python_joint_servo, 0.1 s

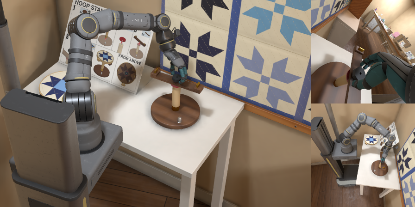R joints -29 45 -63 90 3 70 96, 440 -209 190, 0 0 -100, -55 -83 0, 44, tips 13 11 105, 20 68 105, 5 68 105. Torso joints 542. Base. Camera -1040 -697 1425, 70 27 -66, 37 -93 1
arm.servo_j([-0.504, 0.792, -1.098, 1.573, 0.050, 1.227, 1.667])
arm.gripper.move(0.044)
arm.move_thumb(0.013, 0.011, 0.105)
arm.move_index(0.020, 0.068, 0.105)
arm.move_middle(0.005, 0.068, 0.105)
torso.move(0.542)
base.move(0.000, 0.000, 0.000)

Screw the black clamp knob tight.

arm.servo_j([-0.690, 0.507, -1.144, 1.929, -0.204, 0.704, 1.279])
arm.gripper.move(0.045)
arm.move_thumb(0.013, 0.010, 0.105)
